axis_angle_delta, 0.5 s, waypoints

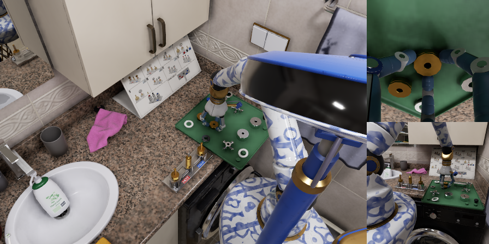R 530 68 22, 0 0 -100, -73 69 0, 37, tips 0 -27 146, 22 13 146, -23 13 146. Base. Camera -260 428 1071, 61 -17 -77, -26 -97 1

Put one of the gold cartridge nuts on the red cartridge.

position: 0.0 0.0 0.3; gripper: 1.7; thumb: 0.0 2.8 -1.5; index: -3.3 -2.0 -2.3; middle: 3.3 -1.9 -2.2
